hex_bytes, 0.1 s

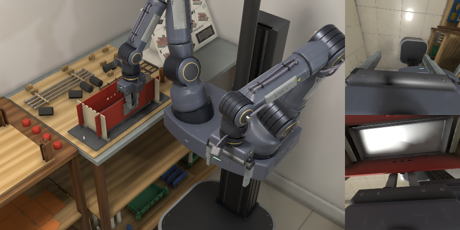R -137 1069 1336, 0 100 0, 65 0 76, 26. L 168 902 833, 0 100 0, -77 0 64, 110. Base. Camera 1178, 1 64 76, 100 -2 0

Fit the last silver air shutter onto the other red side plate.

7E07FB76D800800800C43804802801800800800000800800800
